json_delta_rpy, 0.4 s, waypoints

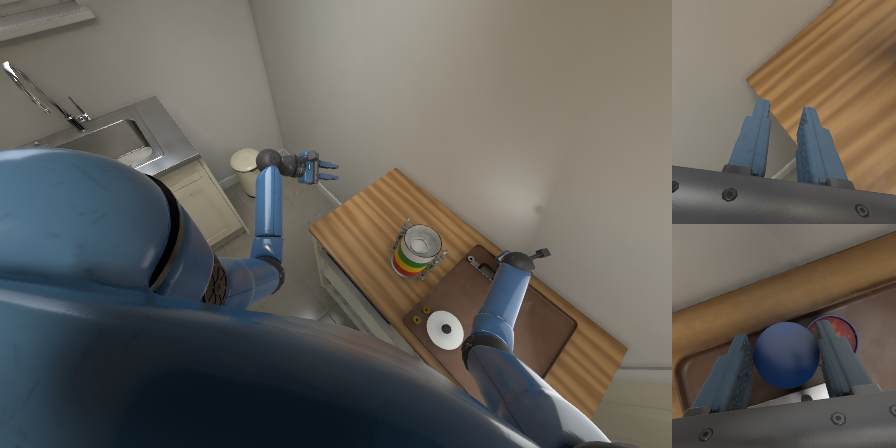R 633 -422 921, 47 -35 -81, -59 -81 1, 55. L 603 265 1139, 60 -63 -50, -78 -32 -53, 26. Base. Camera 92 28 1754, 46 21 -86, 41 -91 0

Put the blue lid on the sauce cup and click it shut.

{"right": {"position": {"x": -15.5, "y": -30.3, "z": -0.3}, "rotation": {"roll": -0.4, "pitch": -0.1, "yaw": -0.5}, "grip": 0.56}, "left": {"position": {"x": 0.1, "y": -0.2, "z": 0.0}}}
